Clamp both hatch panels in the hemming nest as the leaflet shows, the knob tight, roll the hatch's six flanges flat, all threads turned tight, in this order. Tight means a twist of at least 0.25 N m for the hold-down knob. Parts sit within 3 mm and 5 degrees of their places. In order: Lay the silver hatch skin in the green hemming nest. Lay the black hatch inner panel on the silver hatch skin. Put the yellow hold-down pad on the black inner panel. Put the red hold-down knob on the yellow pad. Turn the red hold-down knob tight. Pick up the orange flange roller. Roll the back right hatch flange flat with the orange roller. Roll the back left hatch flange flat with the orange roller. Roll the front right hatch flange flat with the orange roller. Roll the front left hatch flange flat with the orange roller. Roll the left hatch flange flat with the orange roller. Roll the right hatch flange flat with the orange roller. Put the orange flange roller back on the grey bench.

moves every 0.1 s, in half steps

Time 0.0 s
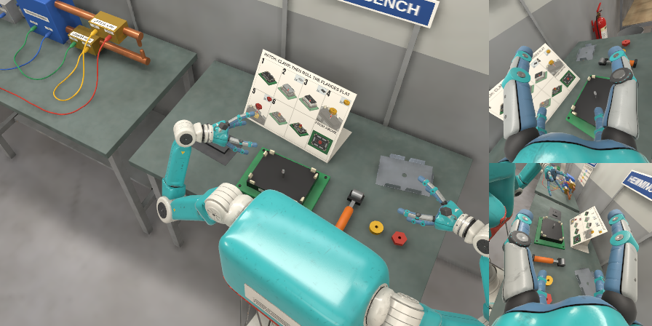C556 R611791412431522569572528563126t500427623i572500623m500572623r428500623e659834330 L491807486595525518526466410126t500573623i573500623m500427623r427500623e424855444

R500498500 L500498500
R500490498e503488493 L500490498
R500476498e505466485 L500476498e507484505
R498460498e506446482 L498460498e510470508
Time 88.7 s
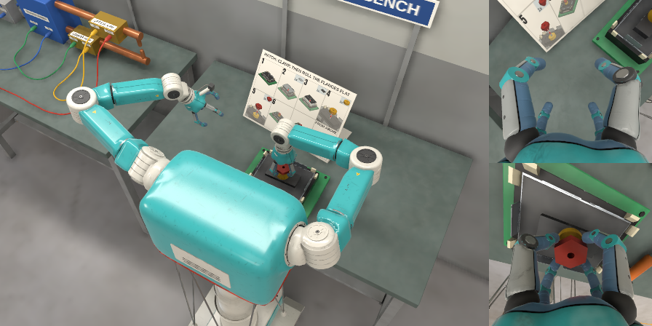C556 R523855485501600501560500420049t500469623i532500623m500532623r469500623e579792442 L456828531553583521574467441094t500553624i554500623m500446623r446500623e360777495

Rt500509497i485500495m500484495r515500495
R500498498500504500500t500519492i472500487m500472487r528500487
R500496498500506500500t500525489i465500482m500466482r534500482
R500496498500524502500r533500483
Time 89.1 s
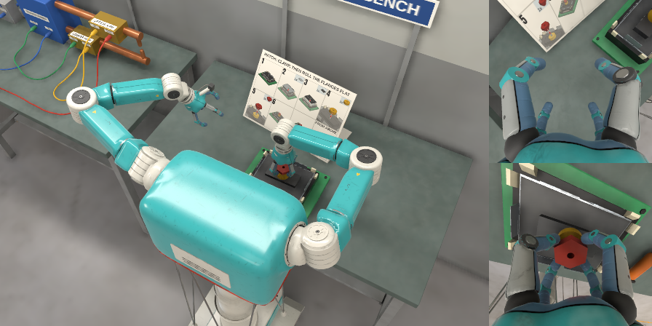C556 R523855485501600500556500417045t500471622i530500622m500529622r471500622e579792442 L456828531553583521574467441094t500553624i554500623m500446623r446500623e360777495

R500496498502548502500t500523489e500500500
R500496498502576500500i467500483
R500496498502596500500m500468483
R500496498502606502500
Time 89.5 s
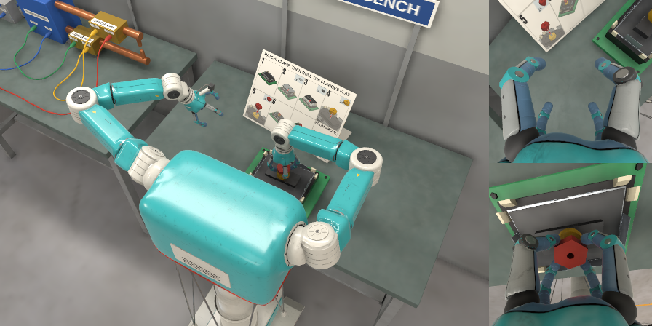C556 R523855485501600501499501400045t500471622i529500622m500529622r471500622e579793442 L456828531553582521574467441094t500553624i554500623m500446623r446500623e360777495

R500494498502608502500e500504500
R500494498500608502500
R498494498502610500500
R498494498502610500500
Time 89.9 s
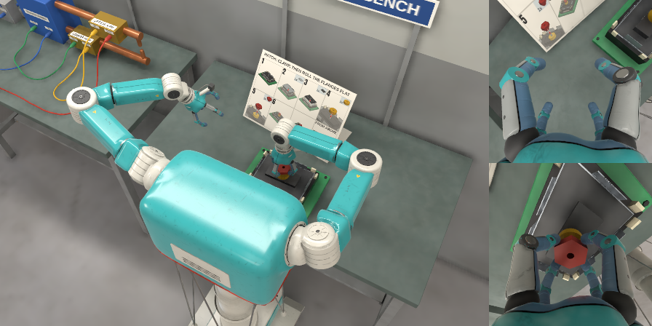C556 R523855485501600500427501432045t500471622i529500622m500529622r471500622e579795442 L456828531553583521574467441094t500553624i554500623m500446623r446500623e360778495

R500494498502610502500
R498494498502608502500e502506498
R498494498502608500500
R498494498502610500500
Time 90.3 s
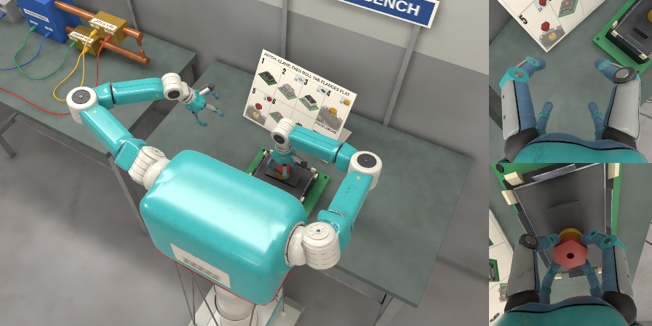C556 R523855485500600499400500506045t500471622i529500622m500529622r471500622e579797441 L456828531553583521574467441094t500553624i554500623m500446623r446500623e360777495

R498494498502610500500
R498494498504608499500
R498494498504608499500
R498494498502610502500e500510498
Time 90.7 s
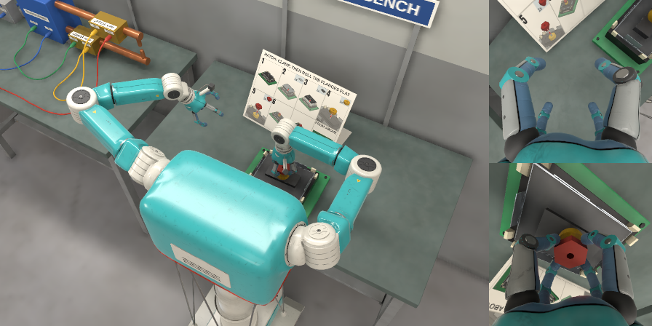C556 R523855485500600500436500577045t500471622i529500622m500529622r471500622e579801440 L456828531553583521574467441094t500553624i554500623m500446623r446500623e360777495

R498494498502610502500
R498494498502608500500
R498494498502608500500
R498494498502610500500
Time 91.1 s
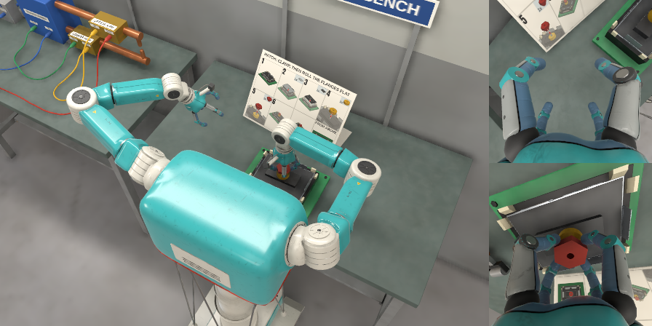C556 R523856485499600500512500599045t500471622i529500622m500529622r471500622e579804440 L456828531553583521574467441094t500553624i554500623m500446623r446500623e360777495

R498494498502610500500
R498492500502608500500e496510499
R498492500502608500500
R498492500502610500500
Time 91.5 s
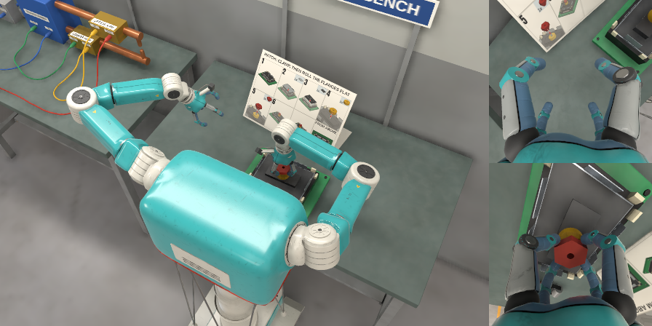C556 R523856484500600500580500560045t500471622i529500622m500529622r471500622e578808439 L456828531553583521574467441094t500553624i554500623m500446623r446500623e360777495

R498492500502610500500
R496492501502608502500i468499483m500468484r533499483
R496492501502606502500i468499483r533499483e491518498
R496492501502592500500i468499483r533499483e492512500
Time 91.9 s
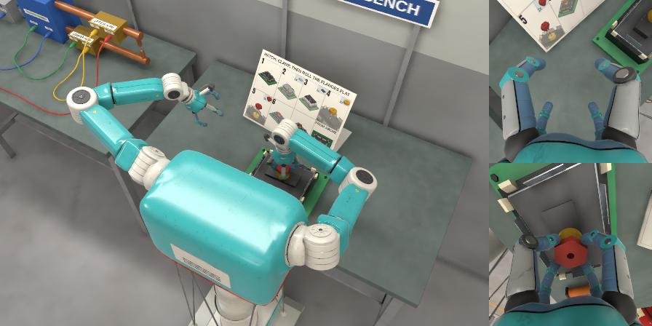C556 R523856484500600500599500485045t500471622i529500622m500529622r471500622e576813438 L456828531553583521574467441094t500553624i554500623m500446623r446500623e360777495

R496492501502570500500i468499483r533499483
R498492500502540500500i468499483r533499483
Ri468499483r533499483
Ri468499483r533499483
